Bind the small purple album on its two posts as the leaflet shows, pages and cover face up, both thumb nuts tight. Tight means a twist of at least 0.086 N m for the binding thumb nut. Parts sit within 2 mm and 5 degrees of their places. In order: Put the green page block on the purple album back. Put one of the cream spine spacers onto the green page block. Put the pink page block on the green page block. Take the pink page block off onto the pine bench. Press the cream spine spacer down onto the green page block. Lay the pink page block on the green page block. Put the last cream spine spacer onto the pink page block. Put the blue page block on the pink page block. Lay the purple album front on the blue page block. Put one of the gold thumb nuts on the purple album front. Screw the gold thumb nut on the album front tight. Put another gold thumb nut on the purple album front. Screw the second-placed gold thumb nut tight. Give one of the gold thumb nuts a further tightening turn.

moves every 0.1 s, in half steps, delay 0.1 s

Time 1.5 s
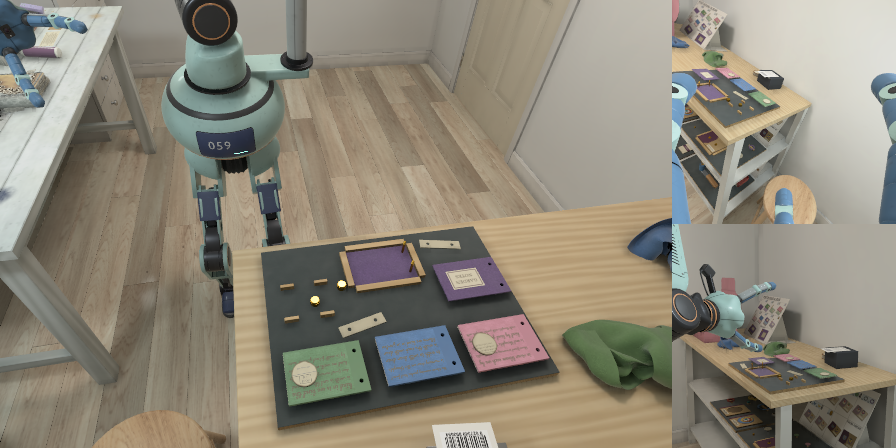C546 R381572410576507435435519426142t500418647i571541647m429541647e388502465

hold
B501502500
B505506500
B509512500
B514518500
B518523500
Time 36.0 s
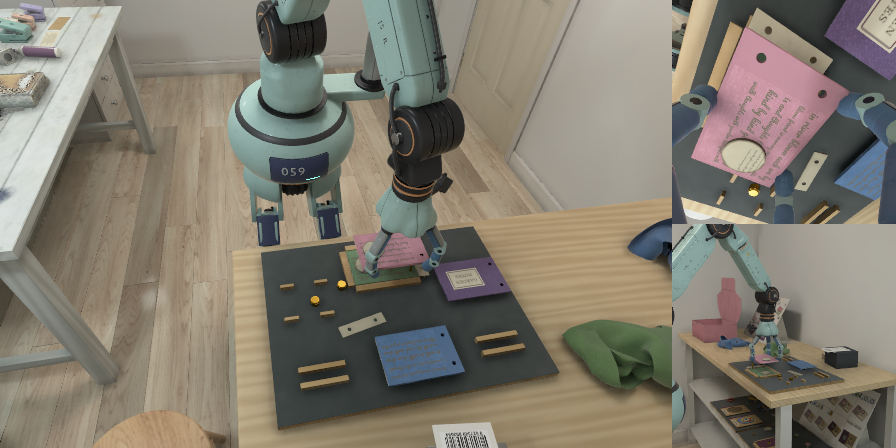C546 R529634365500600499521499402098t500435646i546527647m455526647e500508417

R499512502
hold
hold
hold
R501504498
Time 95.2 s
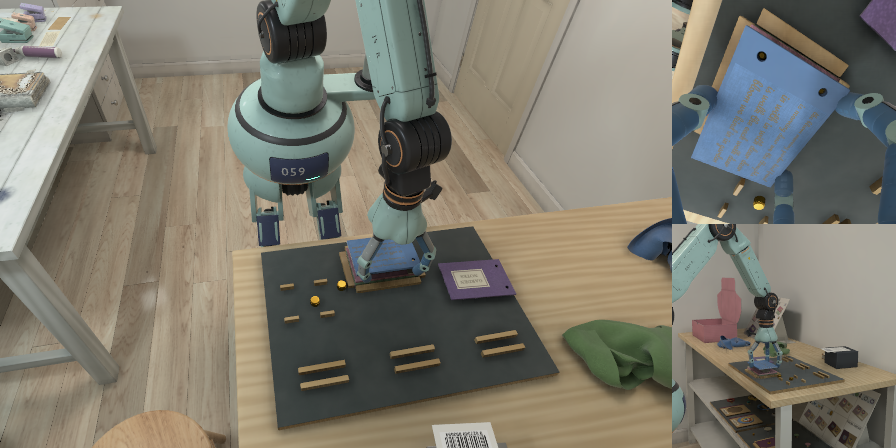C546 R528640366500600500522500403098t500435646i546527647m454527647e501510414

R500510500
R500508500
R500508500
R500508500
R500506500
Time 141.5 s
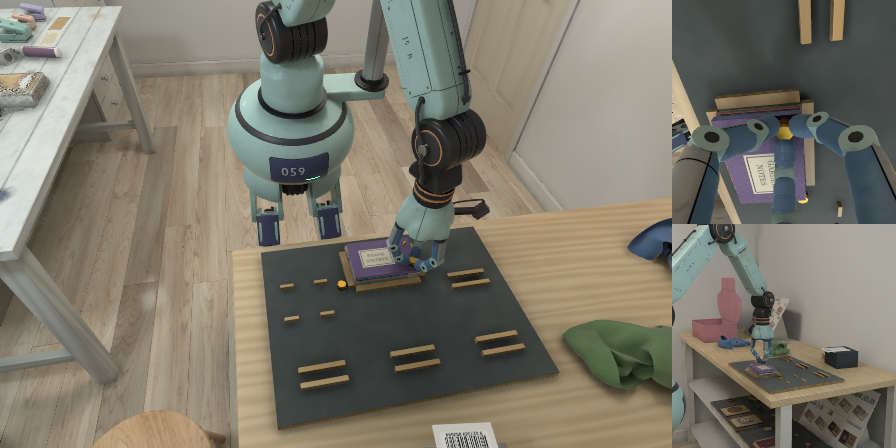C546 R539639367500600500450500414011t500487647i512507646m489507646e506512415

R500500500500616500500
R500500500498618501500t500507497i491497496m507493495
R500500500498614501500
R500500500500616500500
R500500500500614500500
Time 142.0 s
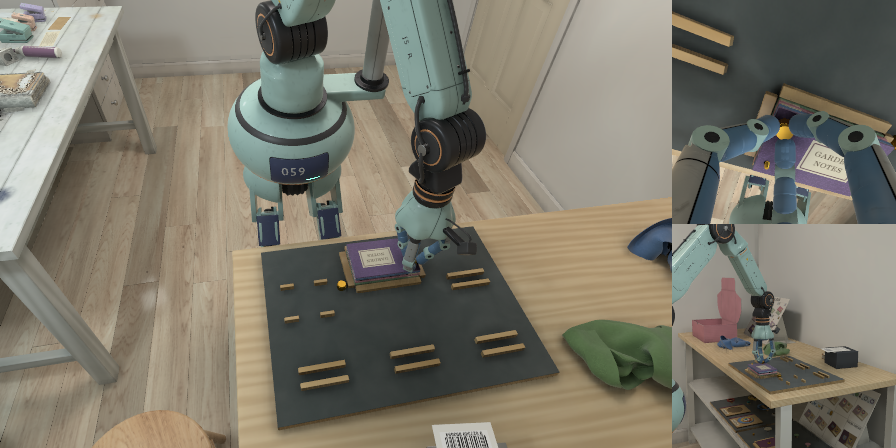C546 R539639367500600500400500506011t500487647i513506646m489507646e506512415

R500502500500594500500
R500500500500572500500i490499496
R498500501501540502500
hold
hold
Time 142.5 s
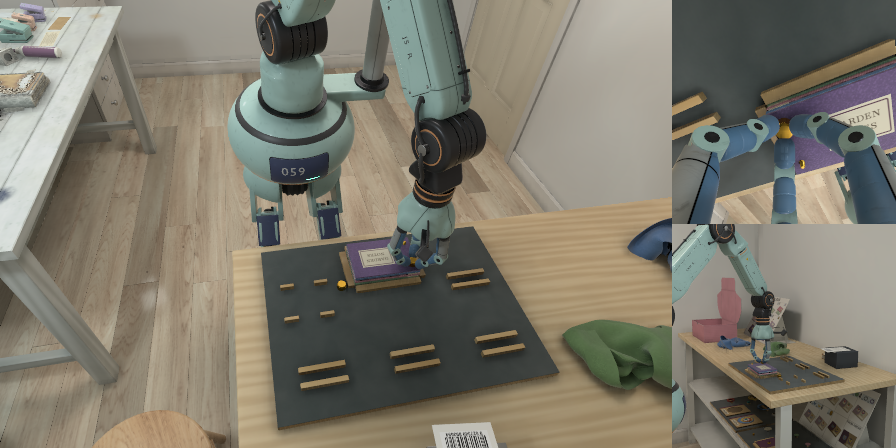C546 R539639367500600500425500566011t500487647i512507646m489507646e506512415

hold
Rt500504498i495499498m503497498
R500500500t500501500i500499500m501500500
R500498500t500498500i502501500m498501500
R498496501t500496500i504502500m496502500
R496482499t500492499i506504500m493503500
R493470498500494500500t500493499i505503500
R484472494500470500500t500496499i503502500
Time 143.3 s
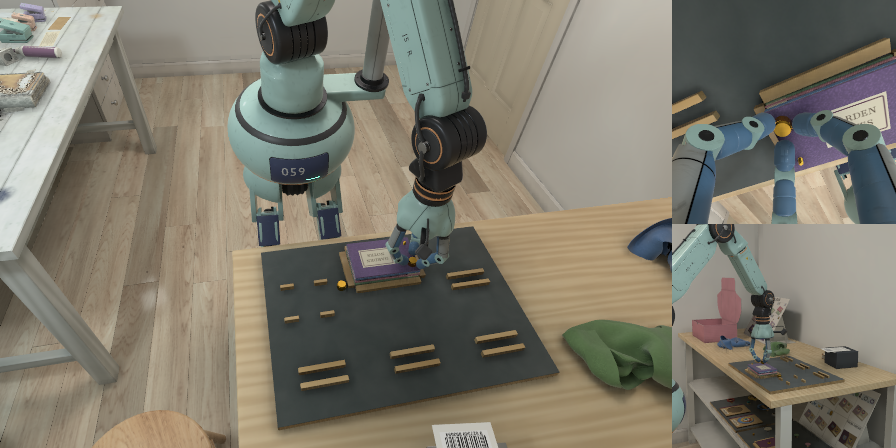C546 R539636367500600500424500565023t500480647i517510646m484509646e505510417

R474484491500444500500
R469492488500428500500t500501500
R472498489500418500500
R477500492502416499500
R481500493502414499500
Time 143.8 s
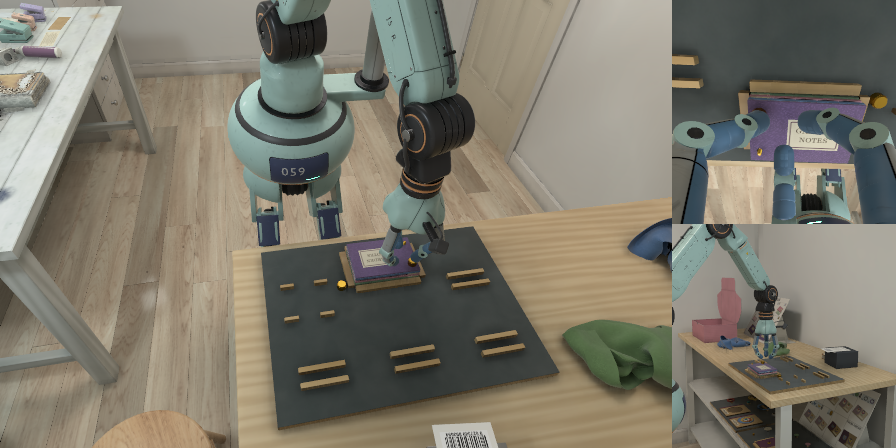C546 R532633364500600500402500518027t500478646i519511646m482511646e501508417

R483500492500414500500
R484500494500414500500
R486500496500416500500
R486500496500416500500
R486500494500414500500
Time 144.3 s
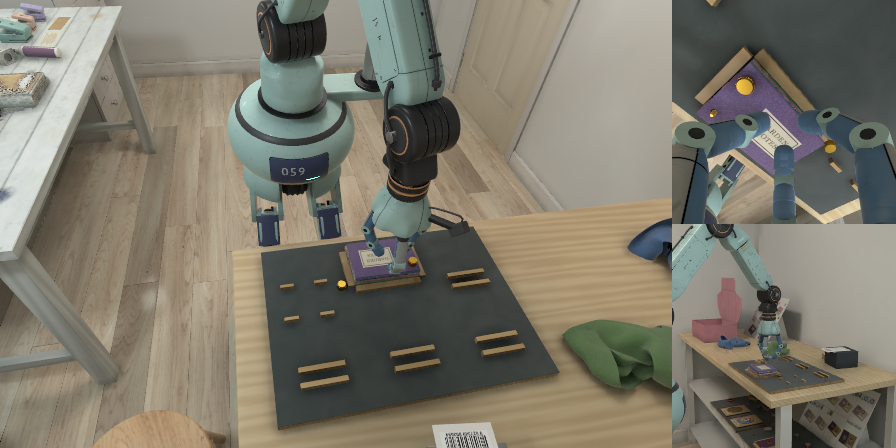C546 R527633363500600500425500434027t500479646i519511646m482511646e499508417

R488500493502416499500
R488500495502416499500
R489500497500416500500
R486500496500414500500
R486500496500414500500
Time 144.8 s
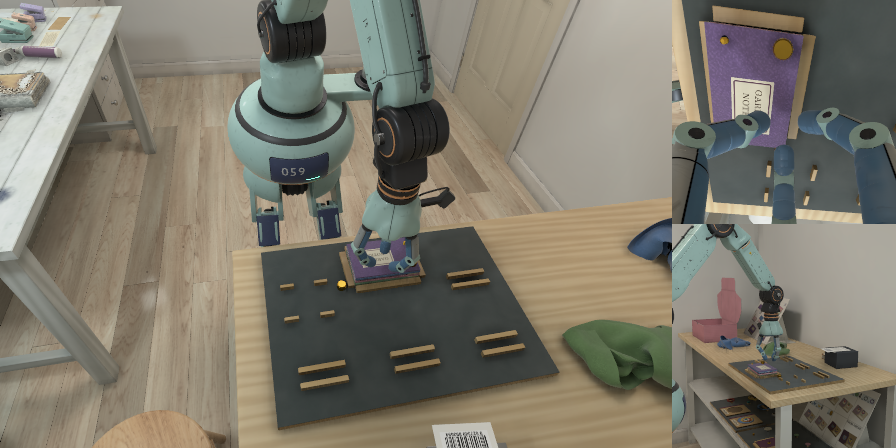C546 R524633361500600500497500400027t500479646i519511646m482511646e498508416

R488500495500414500500
R488500495500416500500
R486500496500416500500
R486500496500416500500
R486500494502414499500
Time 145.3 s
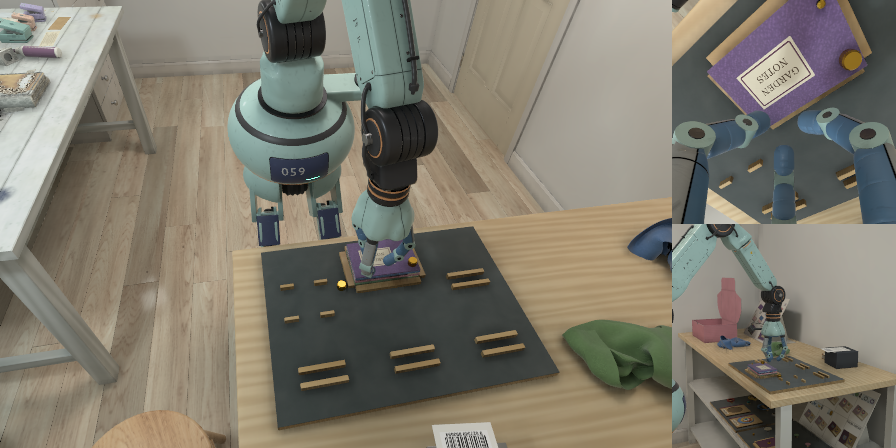C546 R521633360500600500565500424027t500479646i519511646m482511646e496508416

R484500494502414499500
R482500495500414500500
R481500493500416500500
R477500492500416500500
R474504491500418500500
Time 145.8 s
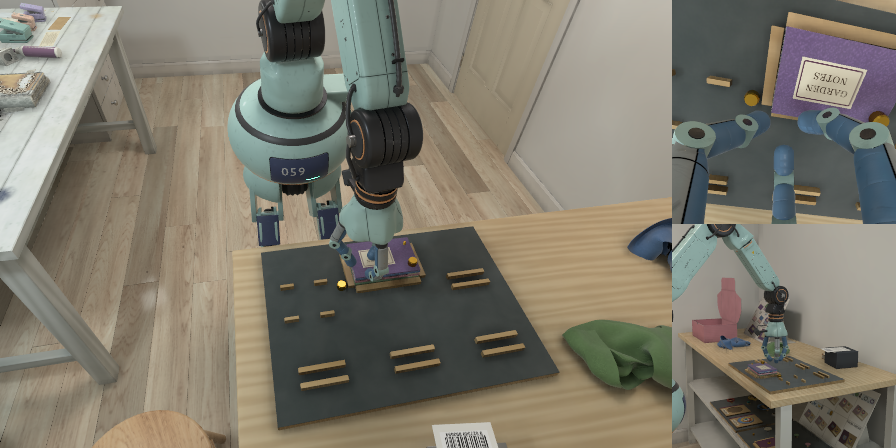C546 R515633358500600500600500503027t500479646i519511646m482511646e494508415

R472510489500426500500
R470518490500440500500
R481528493500466500500
R493532498
R500520500
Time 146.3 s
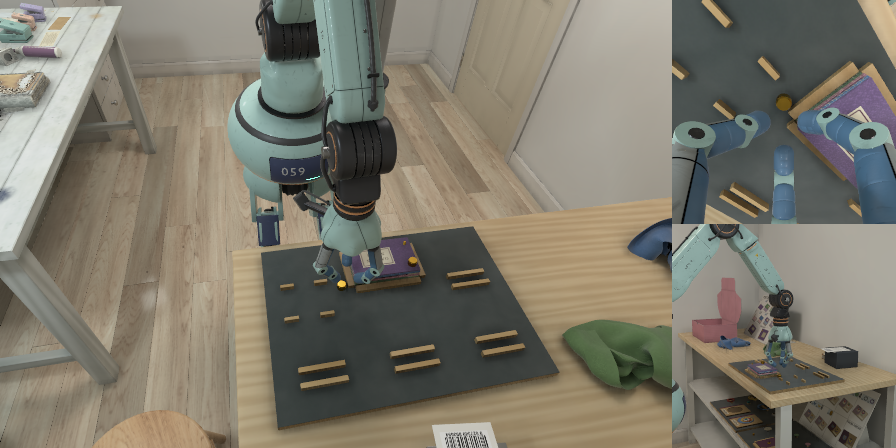C546 R509637356500600500585499552027t500479646i519511646m482511646e492510412

R500508500
hold
hold
R486510502
R475522501
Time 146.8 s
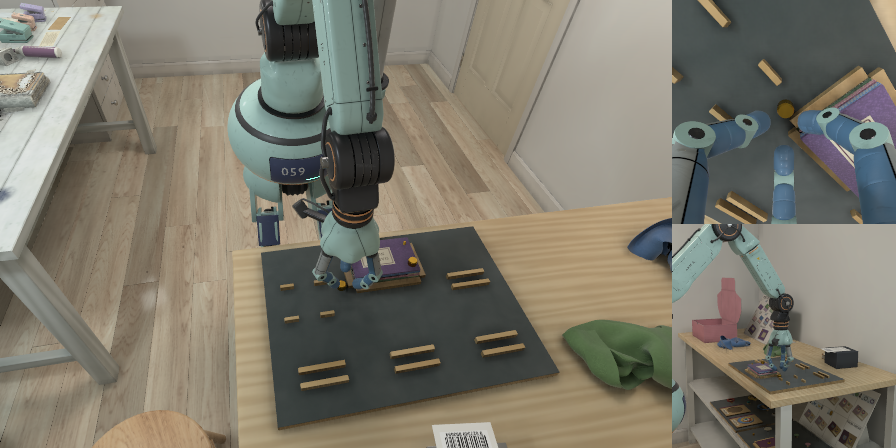C546 R508640356500600500585500552027t500479646i519511646m482511646e492512410

R481530499
R494530500
R501518502
R501506502
hold
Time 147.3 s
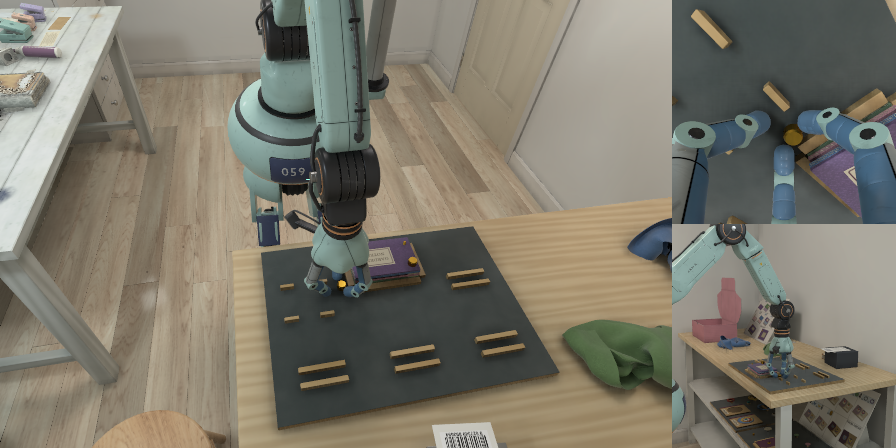C546 R505646356500600500585500552027t500479646i519511646m482511646e492514407

hold
Rt500504500i496498500m503498500
hold
Rt500504500i496498500m503498500
Rt500501500i499500500m501500500
Rt500502499i497498499m503498499
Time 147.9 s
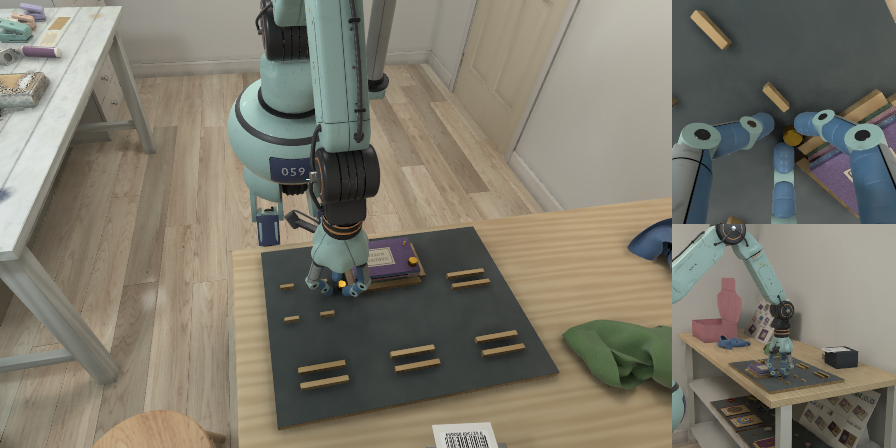C546 R505646356500600500585500552020t500483646i515509647m484509646e492514407

hold
Rt500502499
Ri497499499m503499499
Rt500501500
hold
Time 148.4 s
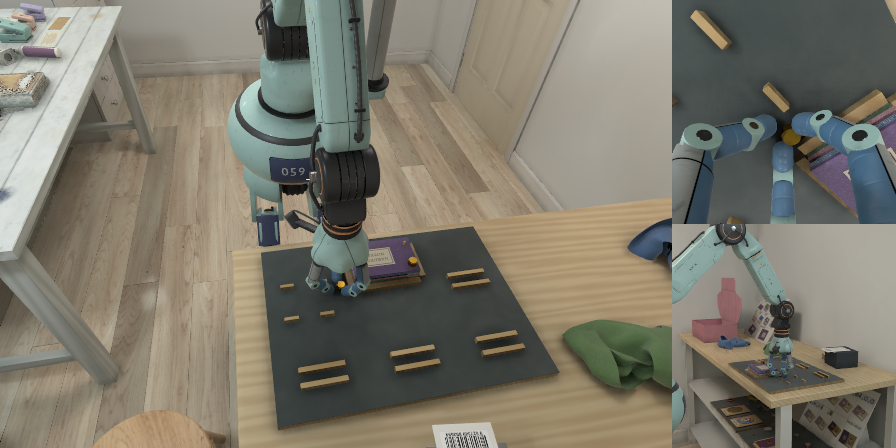C546 R505646356500600500585500552017t500485645i515508646m485508646e492514407

hold
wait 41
R498500499
R495500497
R493500496
R493500496
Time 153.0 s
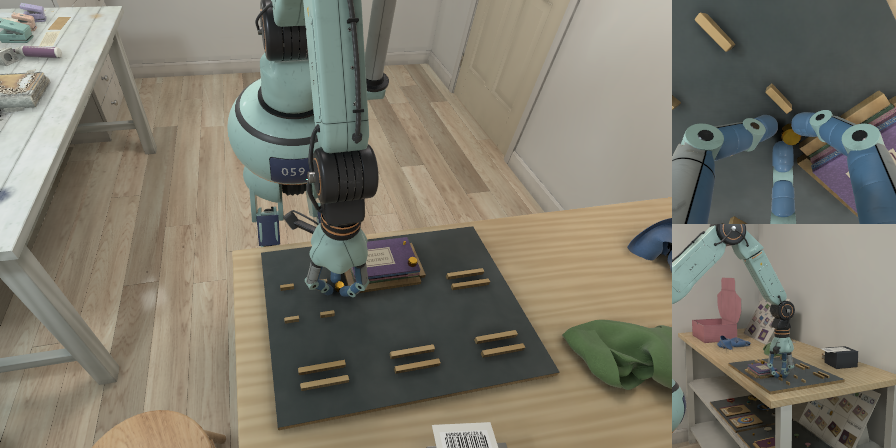C546 R504646355500600500585500552016t500485645i515508646m485508646e491514407

R494500495
hold
hold
R498500501
hold
hold
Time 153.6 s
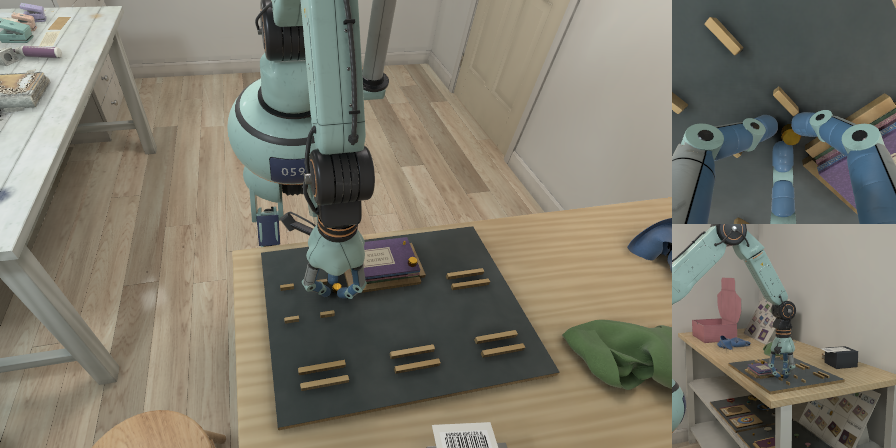C546 R504646355500600500585500552016t500485645i515508646m485508646e491515406

hold
Rt500499500i499500499m501500499
Rt500497501i501501500m499501500
Rt500495501i502502500m498502500
Ri502502501m498502501
R502500501
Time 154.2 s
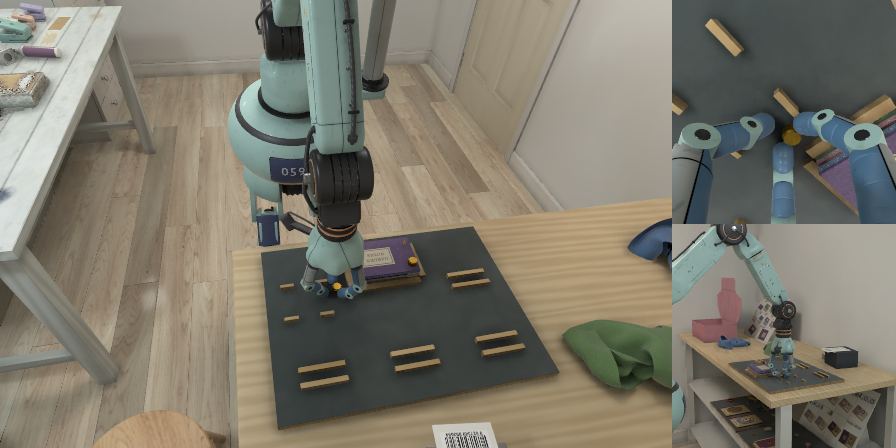C546 R504646355500600500585500552021t500481646i516509646m484509646e491515406

Ri501501500
R505500503
R505500503
R505500503
R505500503
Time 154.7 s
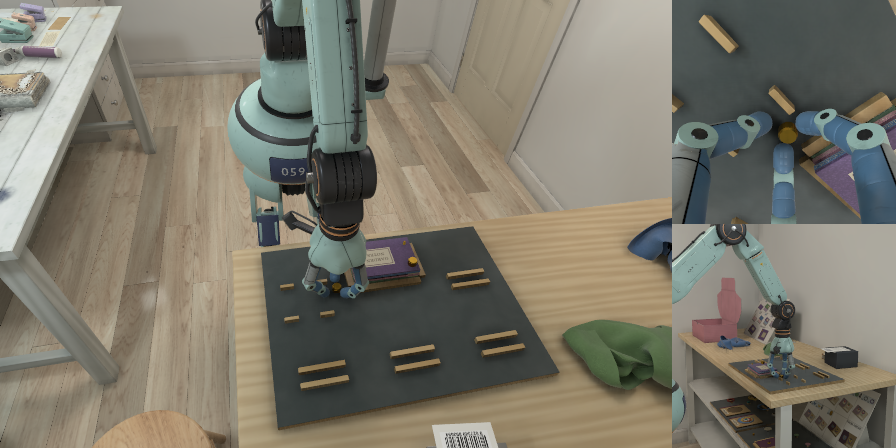C546 R505646355500600500585500552024t500480646i517510646m483510647e492514407

hold
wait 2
Rt500505500i496498500m505498500
hold
Rt500505500i496498500m505497500
Rt500505500i496497500m505497499
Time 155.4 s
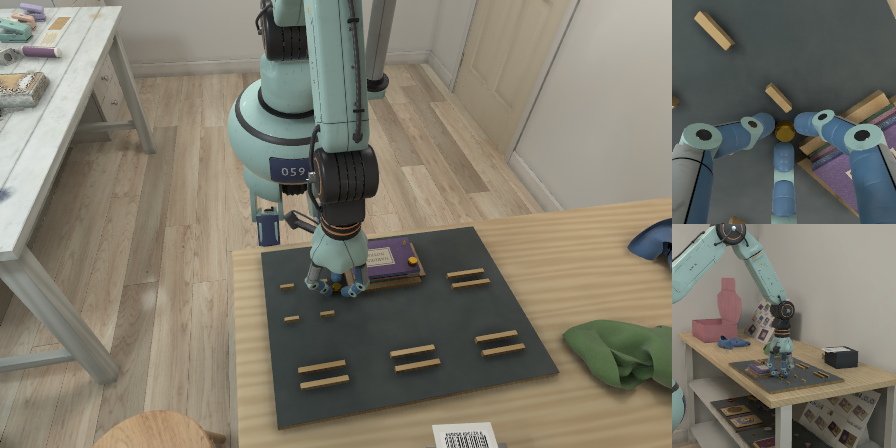C546 R505646355500600500585500552016t500484647i514508647m486508647e492514407

Rt500505500i496497500m503498499
R500500500t500501499i498499499m503498498
Rt500504497i494497496m507496496
Rt500506496i491495495m510494495
Rm509495496
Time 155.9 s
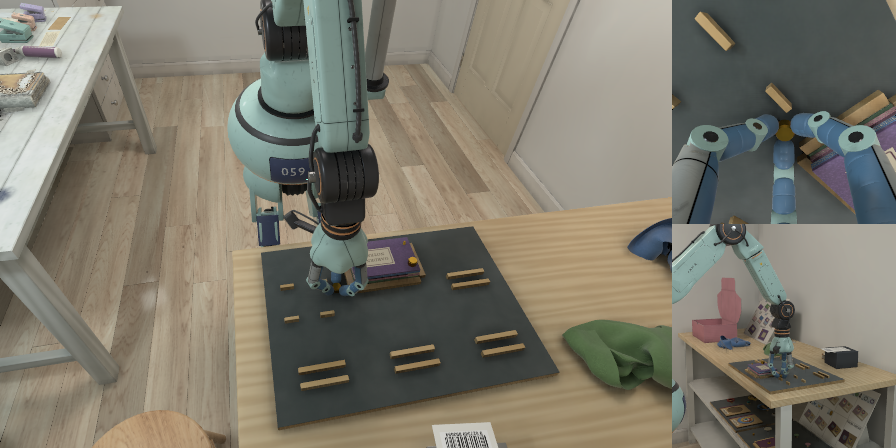C546 R505646355500600500585500552013t500486647i513508647m487507647e492514407

Ri492496496
Rm508496496
hold
hold
hold
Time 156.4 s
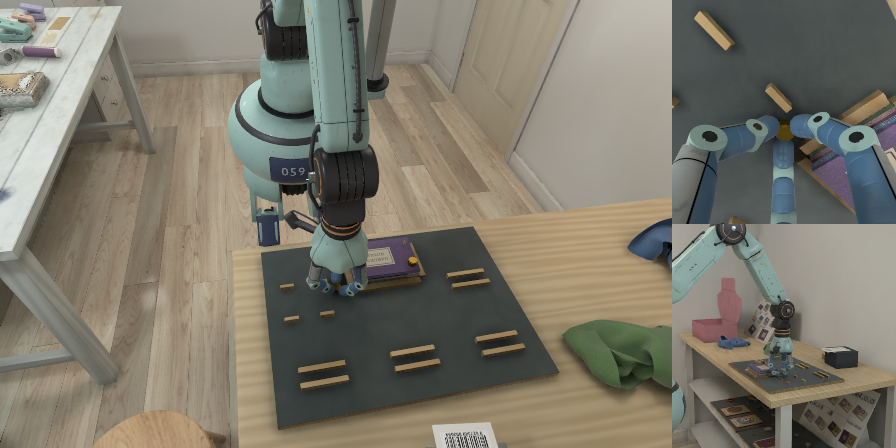C546 R505646355500600500585500552012t500487646i512507646m488506647e492514407

R500482500
R500464500
R501452502
R506450505500496500500
R526458519500480500500
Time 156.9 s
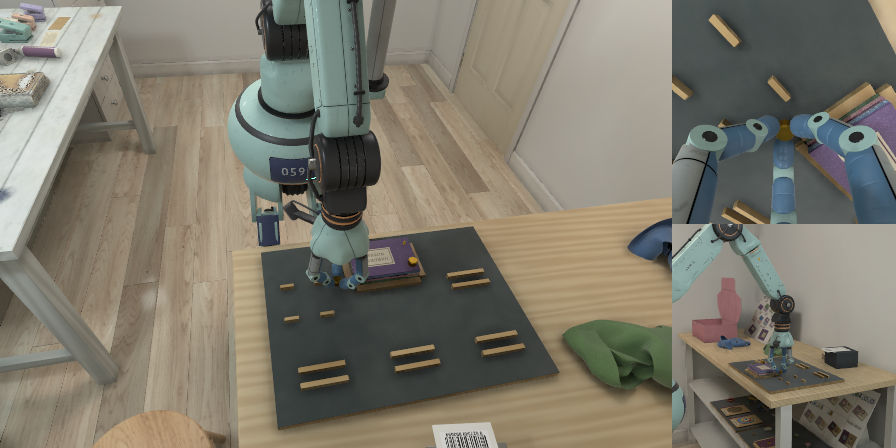C546 R505639356500600500585500552012t500487646i512507646m488506647e491511410

R549474534500462500500i493495496m509497496
R557486538500444500500
R552496537500430500500
R547500532500422500500
R542500531502420499500
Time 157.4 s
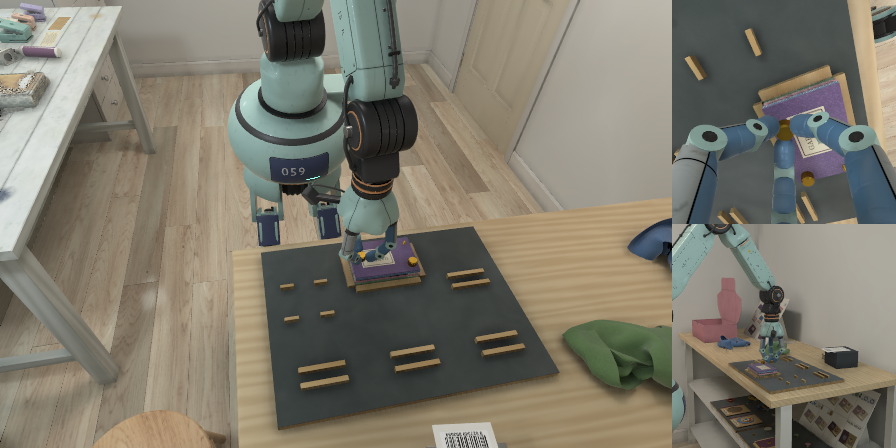C546 R517632364500600499557501582012t500487646i513507646m488507647e494506418

R542500531502418499500
R544502531502422499500
R550502536502428499500
R553500539499438498500
R545500533499456498500
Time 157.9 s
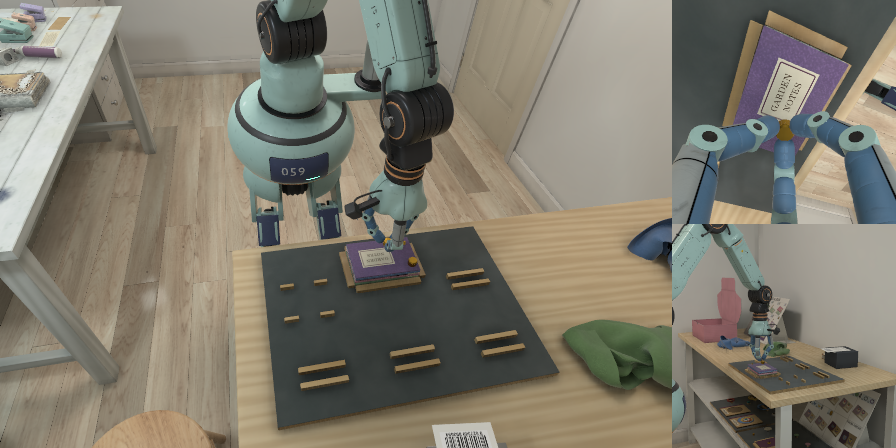C546 R529633373499600500486500599012t500487646i513507646m488507647e499505422

R534500524500476500500
R518500513502488499500
R506500505
hold
Rt500505498i492496496m508496496
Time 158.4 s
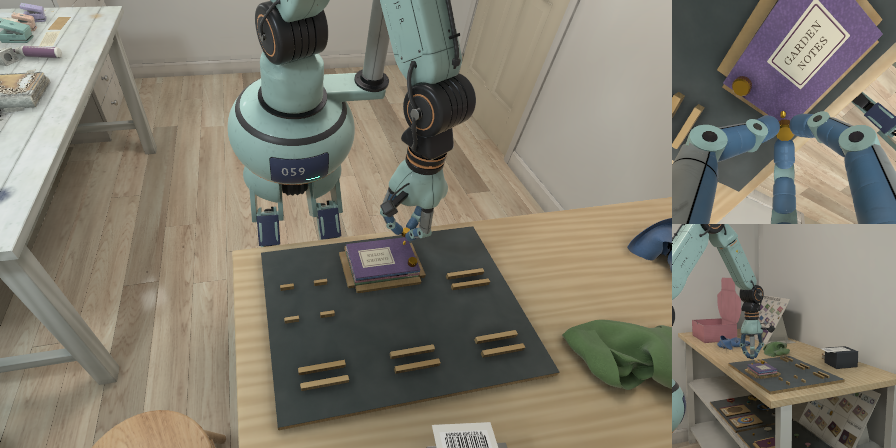C546 R537633379500600500463500593012t500487646i513507646m488507647e502504424

R500502500
R500506500
R500510500
R500510500
R500510500
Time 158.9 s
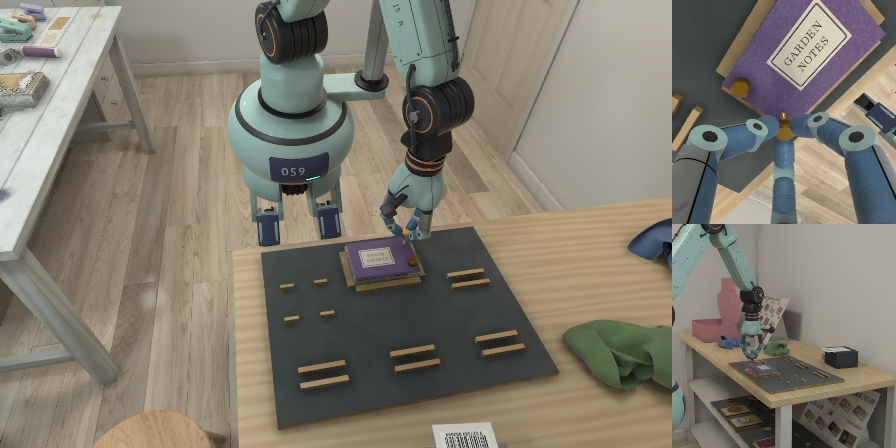C546 R537634379500600500463500593012t500487646i513507646m488507647e503505423

R499510498
R501512498
R502512499
R500510500
R500510500
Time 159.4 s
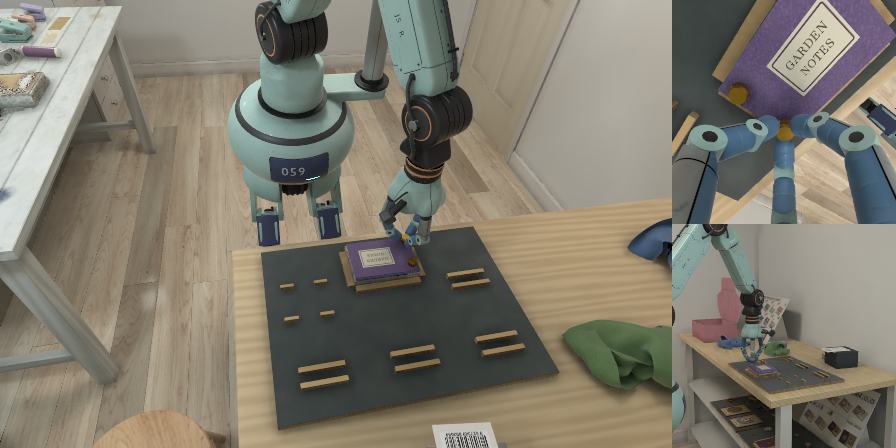C546 R537637378500600500463500593012t500487646i513507646m488507647e504506421

R500510500
R500506500
R500498500
hold
hold
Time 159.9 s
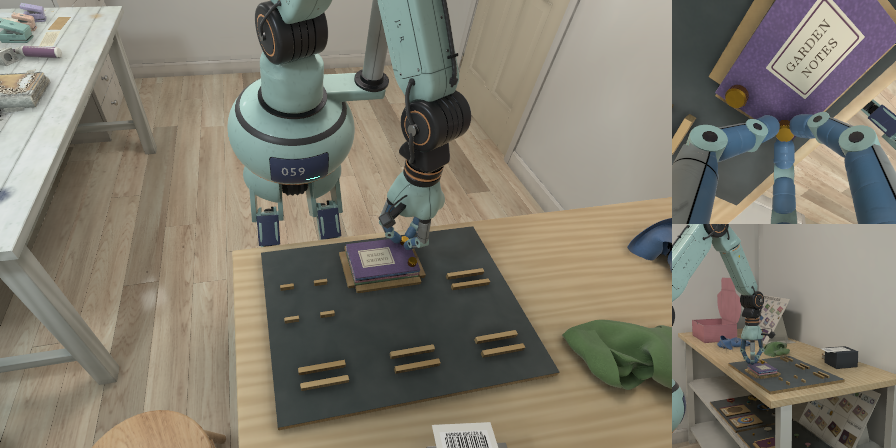C546 R537638378500600500463500593012t500487646i512507646m488507647e504507420

hold
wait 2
R500500500500528500500
R500500500498558501500i491496495m509495495
R500500500498584501500
R500500500500604500500
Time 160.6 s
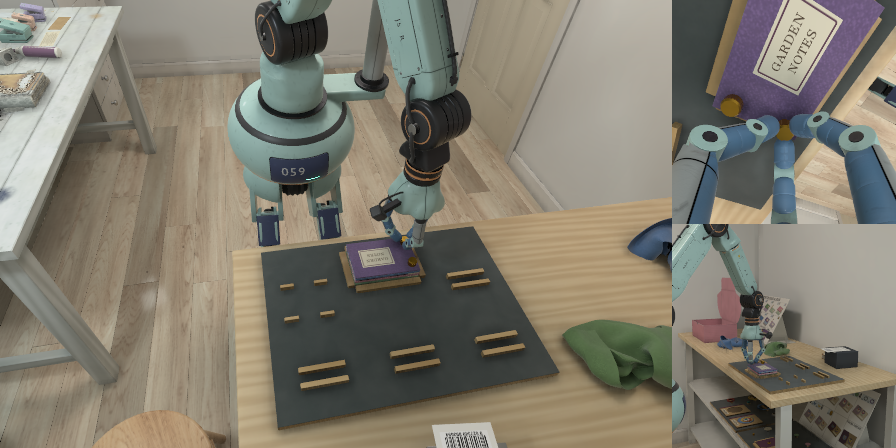C546 R537638378500600500502500600011t500487646i512507646m488507647e504507421

R500500500500614500500
R500500500500616500500
R500500500500614500500
R500500500500616500500
R500500500500614500500
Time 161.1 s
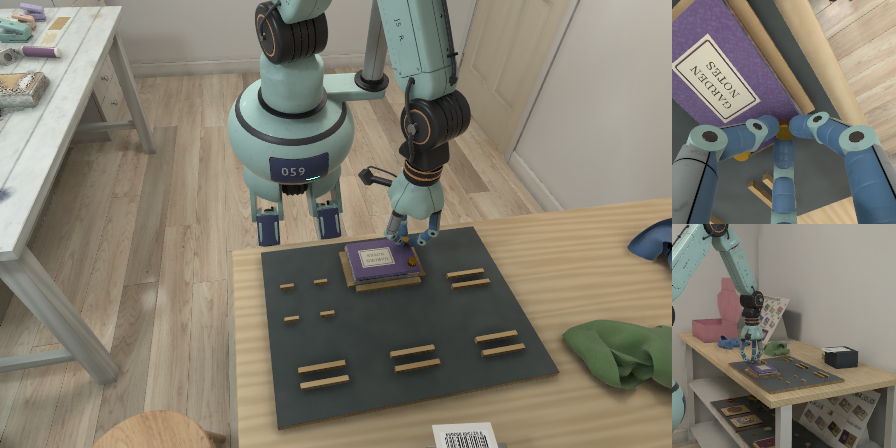C546 R537638378500600500584500554011t500487646i512507646m488507646e504507421

R500500500501616502500
R500500500501616502500
R500500500500612500500
R500500500498614501500
R500500500498616501500t500506497i492496496
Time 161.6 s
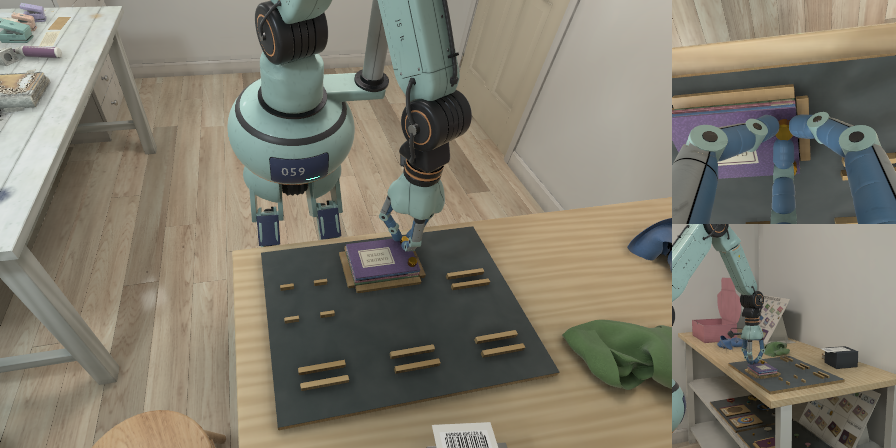C546 R537638378500600500586500450011t500486646i512507646m488507646e504507420

R502500499500614500500
R500500500500614500500
R500500500500614500500
R500500500500616500500
R500500500498616501500
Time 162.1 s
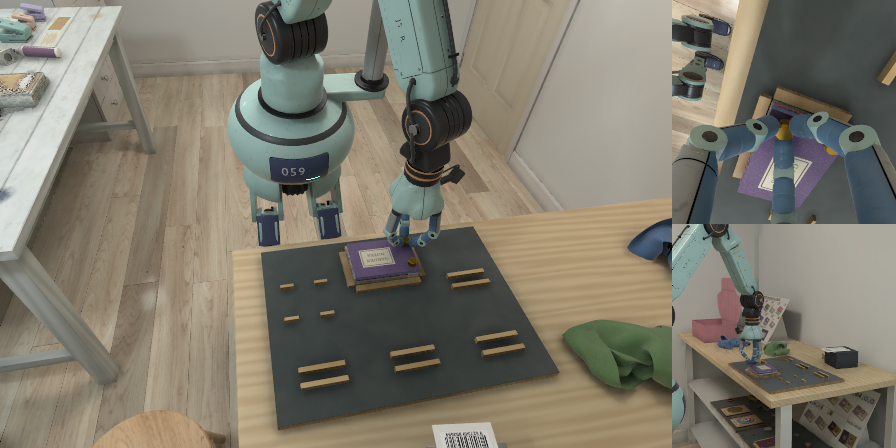C546 R537638378500600501484501401011t500487646i512507646m488507646e504507420

R500500500498616501500
R500500500500614500500
R500500500500614500500
R500500500498612501500
R500500500498616501500
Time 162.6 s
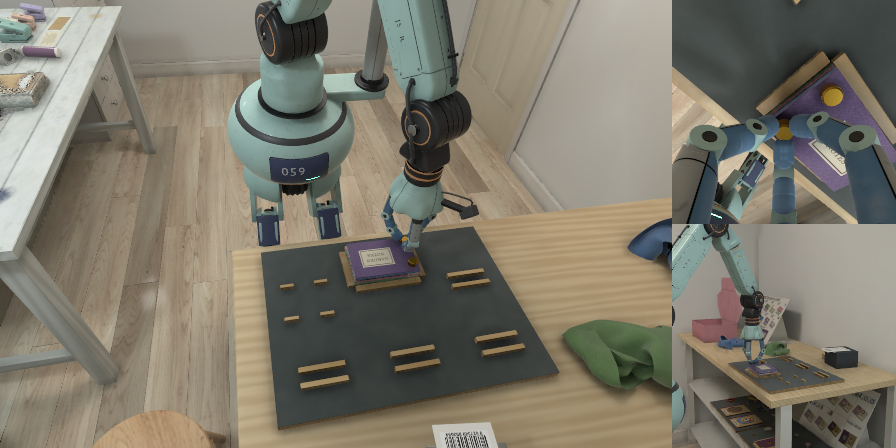C546 R537638378500600500409500459011t500486646i512507646m488507646e504507420

R499500498500616500500
R499500498500610500500
R500500500500592500500
R498500501500568500500
R498500501500538500500t500507497i492497496m508496496
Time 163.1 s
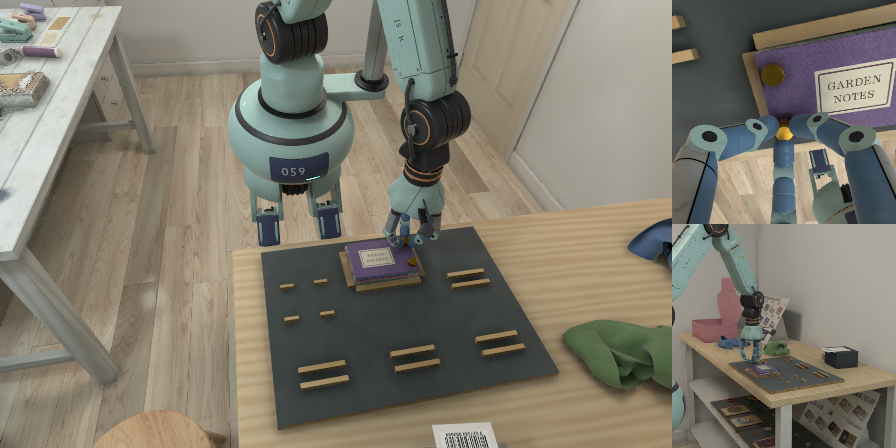C546 R537638378501600500418500557011t500486646i512507646m488507646e504507420

hold
hold
R500502500500474500500t500505497i494497497m506497497
R500502500500444500500t500502499i498499499m502499499
R500502500500414500500t500499500i501500500m499501500
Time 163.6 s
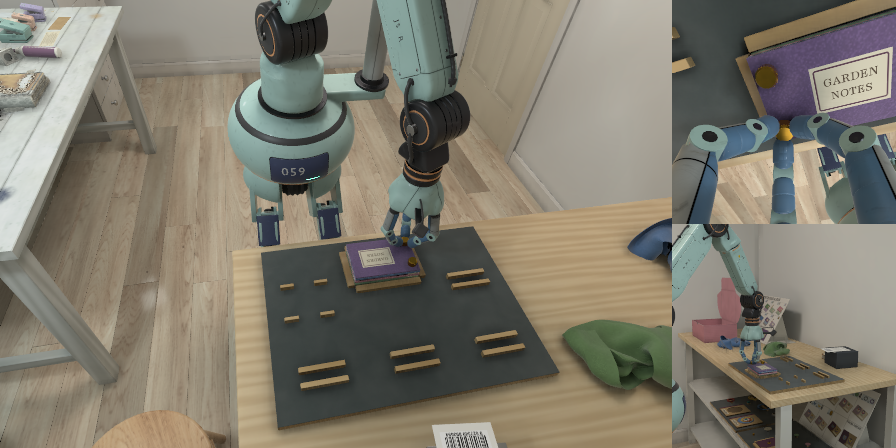C546 R537638378501600500413500550012t500487646i512508646m487506647e504507420

R500502500500394500500t500497500i503501500m498502500
R500500500500388500500t500497500
R500500500500386500500
R500500500500384500500m499501500
R500500500500386500500t500499500
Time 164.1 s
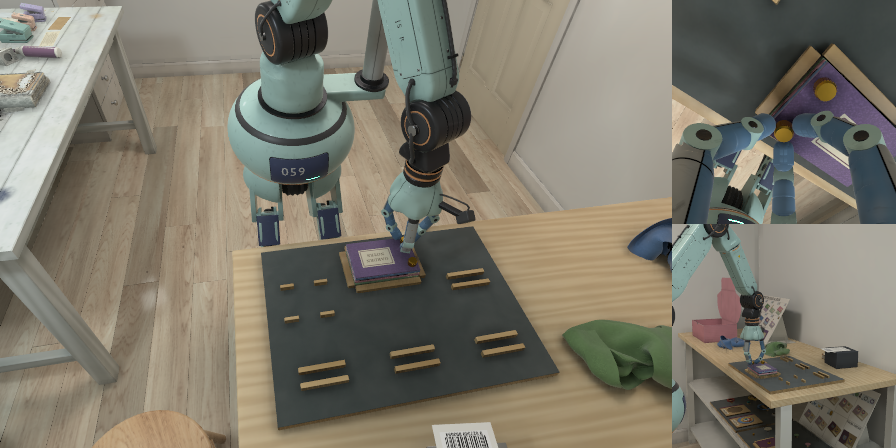C546 R537639378500600500412500453018t500483646i514509646m485508647e504507420

R500500500502386499500i501500501
R500500500502382499500
R499500498500384500500
R500500500500386500500
R500500500502384499500
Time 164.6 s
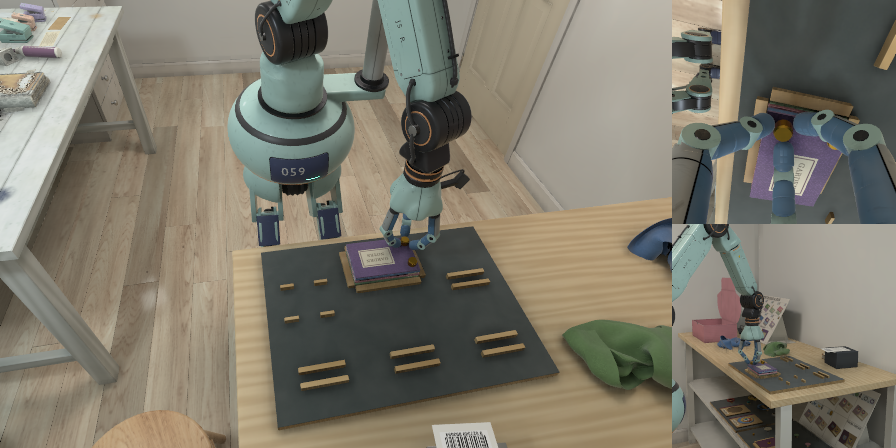C546 R537639378500600500514500401020t500482646i516509647m485509647e504507420

R500500500502386499500
R500500500500386500500
R500500500500384500500
R500500500500384500500
R500500500500384500500
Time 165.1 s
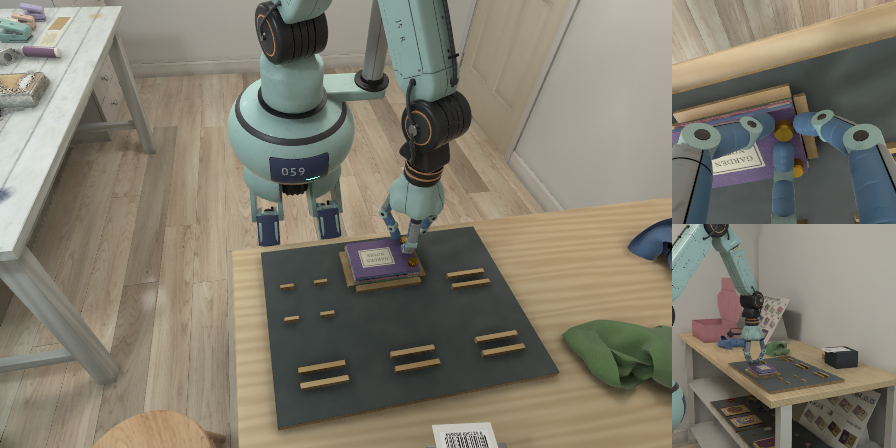C546 R537639378500600500590500457020t500482646i516509647m485509647e504507420

R500500500502384499500
R500500500502382499500
R500500500500384500500
R500500500500386500500
R500500500500386500500
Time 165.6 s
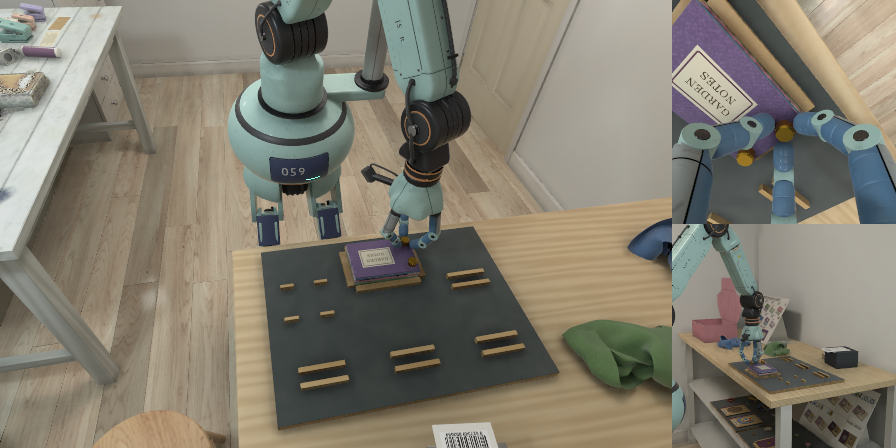C546 R537639378500600500572500569020t500482646i516509647m485509647e504507420

R500500500500384500500
R500500500500384500500
R500500500500388500500
R500500500502406499500
R500500500502432499500
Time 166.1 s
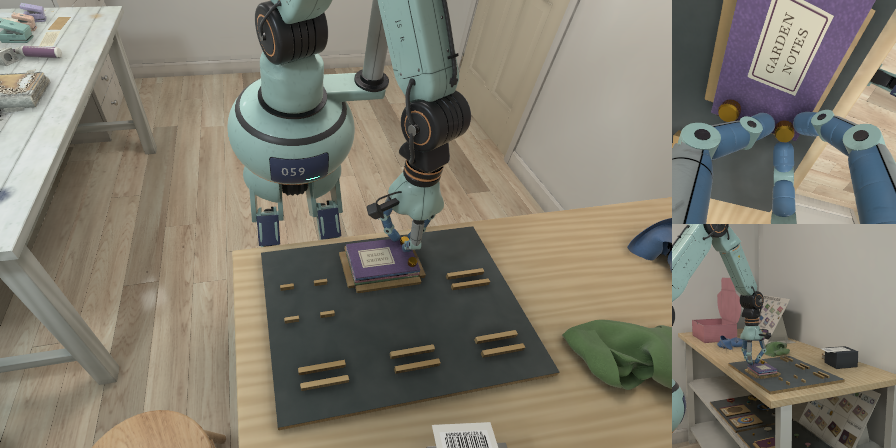C546 R537639378500600500484500599020t500482646i516509647m485509647e504507420

R500500500500462500500
hold
hold
R500500500500526500500t500504501i495497500m505498500
R500500500500558500500
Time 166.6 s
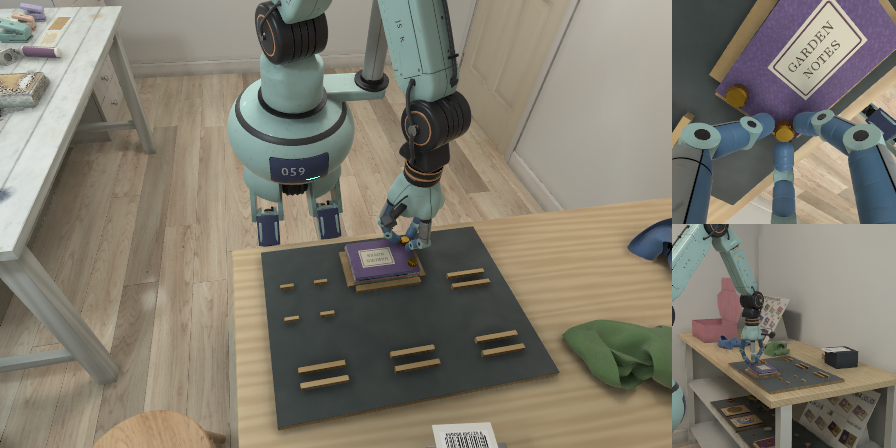C546 R537639378500600500463500593019t500482646i515509647m485509647e504507420

R500500500500584500500t500505500i495497500m505497500
R500500500498604501500t500502499i498499499m501499499
R500500500498614501500t500504498i493498497m505496497
R500500500500614500500t500507496i489495494m509494494
R500500500500616500500t500509495i487494493m512492493
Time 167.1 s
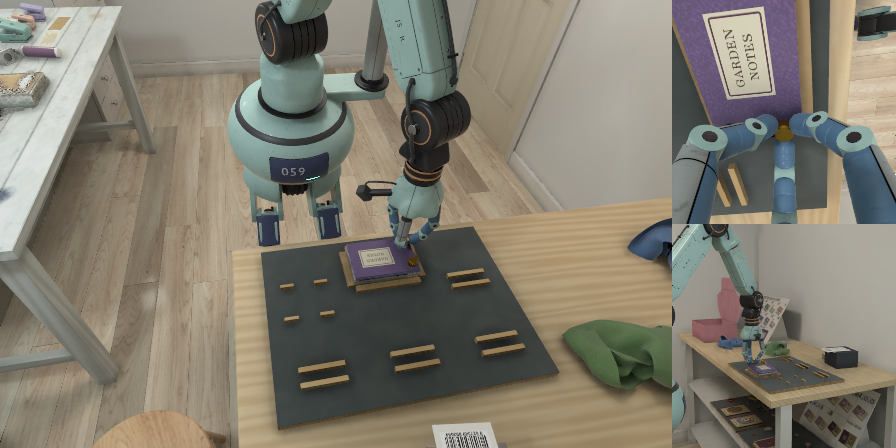C546 R537639378500600500559500580012t500486647i512507647m488507647e504507420

R500500500500616500500
R500500500500616500500
R500500500500614500500
R500500500498616501500
R500500500500616500500
